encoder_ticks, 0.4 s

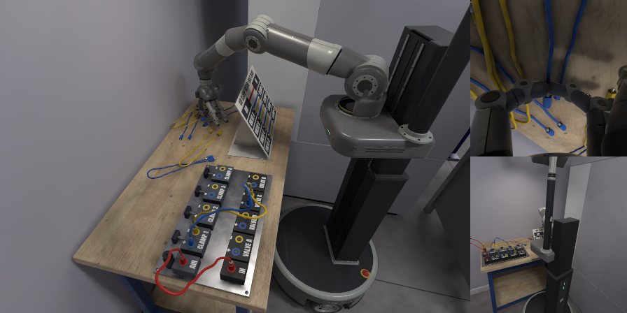R joints 23 71 -23 57 -127 -72 10, 662 -362 31, 2 14 -99, -77 63 7, 0, tips 0 -12 159, 30 112 167, 0 8 161, -30 111 167. Torso joints 867. Base. Camera 430 793 747, 6 -76 -65, -100 -6 -2
2312,2858,1791,2695,607,1228,2159,0,0,-12,159,30,112,167,0,8,161,-30,111,167,867,0,0,2048

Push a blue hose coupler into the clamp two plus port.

2313,2833,1794,2703,600,1211,2171,0,0,7,145,30,100,174,0,-20,139,-30,99,175,867,0,0,2048
